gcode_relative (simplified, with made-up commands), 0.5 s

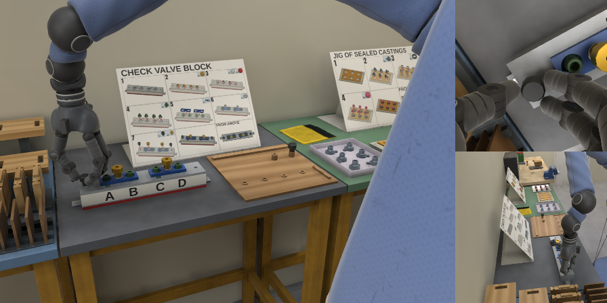R 818 193 81, 0 -1 -100, -82 -58 0, 23, tips 0 -23 176, 15 22 178, -15 21 178. Camera -52 579 520, 65 -65 -39, -71 -70 0

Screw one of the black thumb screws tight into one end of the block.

G91 G1 X-1.8 Y1.1 Z-0.1 A0.0 B-0.1 C59.5 S24.6
M100 (thumb) 0.0 -1.4 0.1
M100 (middle) 0.0 1.7 0.0
